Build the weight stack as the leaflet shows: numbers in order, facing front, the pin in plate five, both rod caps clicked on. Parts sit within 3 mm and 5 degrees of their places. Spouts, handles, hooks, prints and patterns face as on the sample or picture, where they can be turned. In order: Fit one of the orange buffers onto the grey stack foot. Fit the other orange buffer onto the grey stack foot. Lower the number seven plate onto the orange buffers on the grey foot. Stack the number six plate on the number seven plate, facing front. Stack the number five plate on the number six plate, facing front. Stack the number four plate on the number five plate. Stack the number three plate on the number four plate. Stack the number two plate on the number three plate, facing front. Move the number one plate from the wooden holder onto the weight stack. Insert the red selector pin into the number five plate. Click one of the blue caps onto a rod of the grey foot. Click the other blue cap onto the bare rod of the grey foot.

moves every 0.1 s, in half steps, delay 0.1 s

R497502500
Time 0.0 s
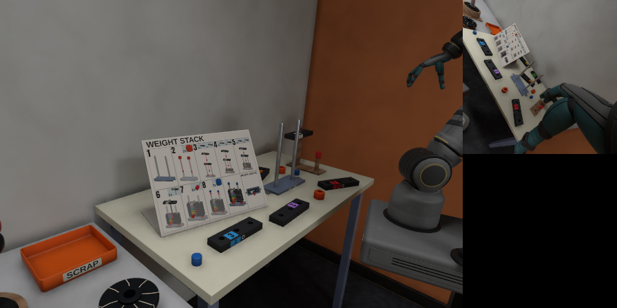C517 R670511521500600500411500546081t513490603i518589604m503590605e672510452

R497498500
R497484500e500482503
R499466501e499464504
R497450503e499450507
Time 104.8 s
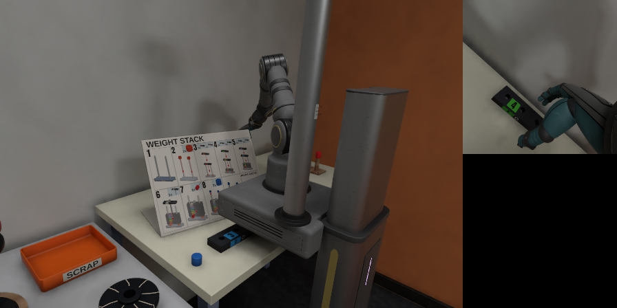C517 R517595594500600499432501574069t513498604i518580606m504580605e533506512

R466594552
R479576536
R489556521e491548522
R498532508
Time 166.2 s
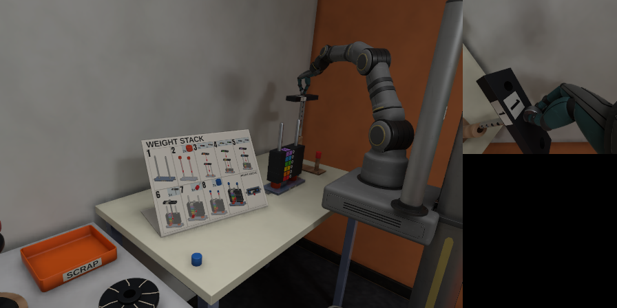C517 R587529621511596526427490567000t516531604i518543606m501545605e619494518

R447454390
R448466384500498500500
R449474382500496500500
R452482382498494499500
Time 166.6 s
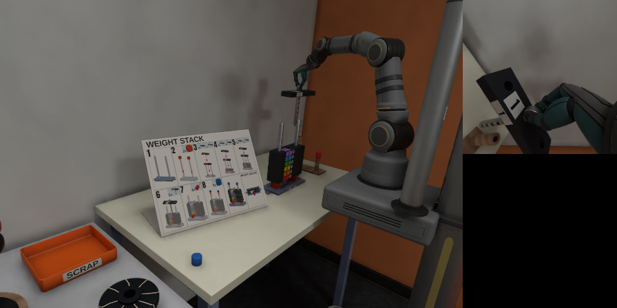C517 R578523602511596526426490567000t516532604i518543606m501545605e621487502

R452488382498494499500
R452496382497494501500
R456504382499494502500
R463516385
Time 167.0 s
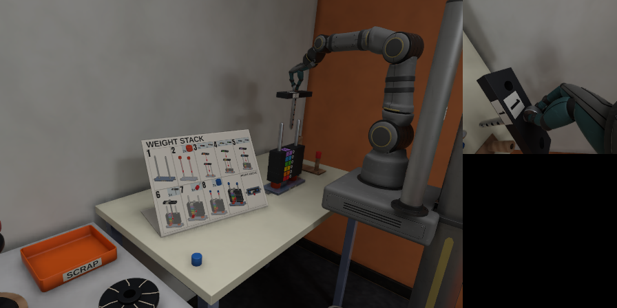C517 R569523580510596526424491564000t516531604i518543606m501545605e626484488

R472526395498496499500
R482536414498496499500
R490540434498496499500
R496536457
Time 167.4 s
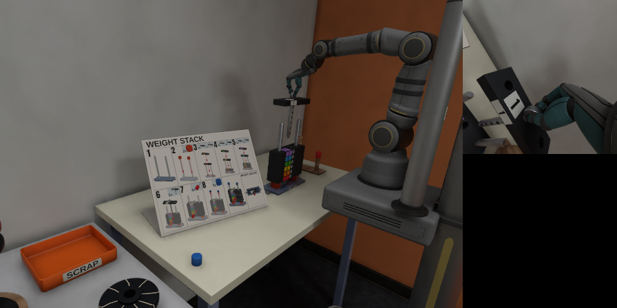C517 R564529563510596526422491562000t516531604i518543606m501545605e632484477

R499528477
R500512491
hold
hold
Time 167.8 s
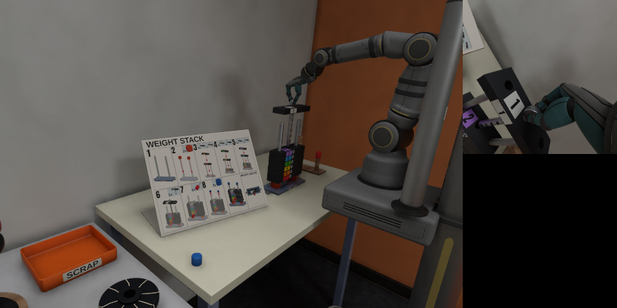C517 R563535558510596526422491562000t516531604i518543606m501545604e633485474

hold
R500492500500498500500
R499494502500496500500
R499498502500496500500
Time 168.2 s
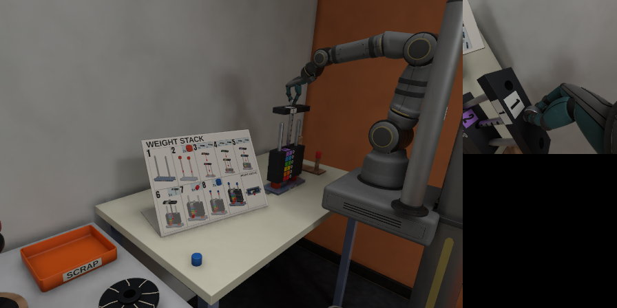C517 R563535558509596526421491561000t516531604i518543606m501545605e633485474

R502504501498496499500
R503510499
R501512498
R501516498500500500500
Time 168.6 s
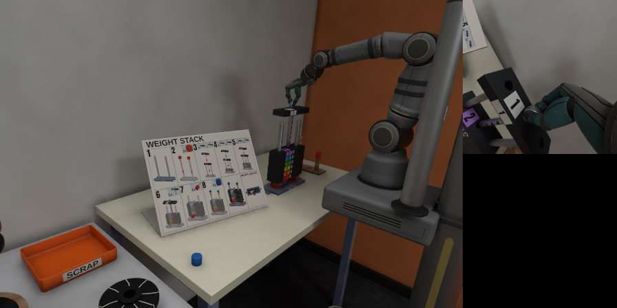C517 R563537559509596526420492560000t516531604i518543606m501545605e633485475

R501518498
R501520498
R500518500
R500514500
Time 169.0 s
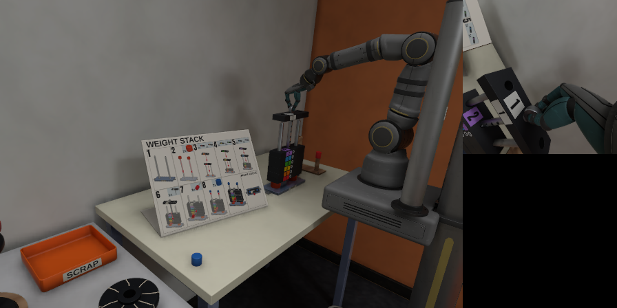C517 R563542559510596526420492560000t516531604i518543606m501545605e633485476

R501514498
R501514498
R501516498
R501524498
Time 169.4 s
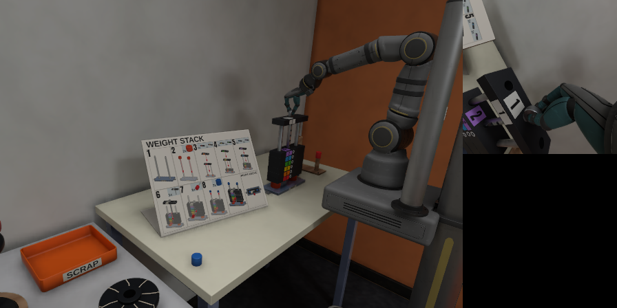C517 R563546559510596526420492560000t516531604i518543606m501545605e632485476

R501534498
R501542498
R501544498
R501544498
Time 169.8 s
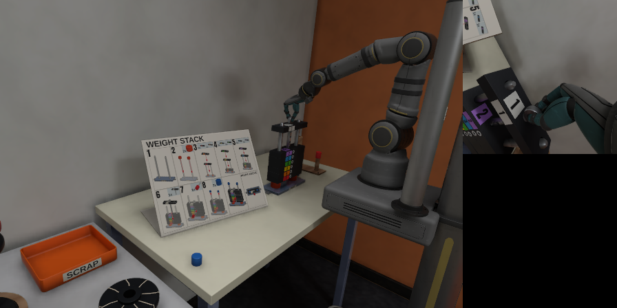C517 R563554559510596526420492560000t516531604i518543606m501545605e631484478

R500544500
R499546497
R499546497
R499546497
